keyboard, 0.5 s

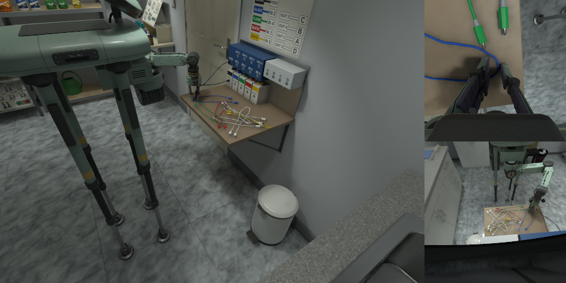R -100 669 1276, 0 100 0, -95 0 -33, 20. Base. Camera 1495, 2 63 78, 100 -2 0

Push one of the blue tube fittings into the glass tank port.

> d1 r18 s1 z28
